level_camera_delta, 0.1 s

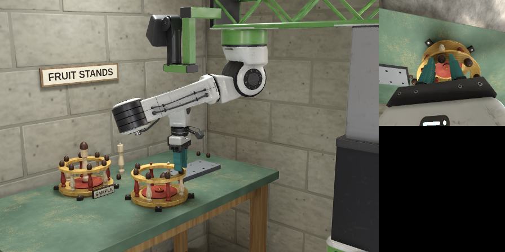R -40 484 1531, 0 100 0, -40 0 -92, 35. Base. Camera 625, 0 21 98, 100 1 0

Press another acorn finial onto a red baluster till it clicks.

R500474500 B500500500
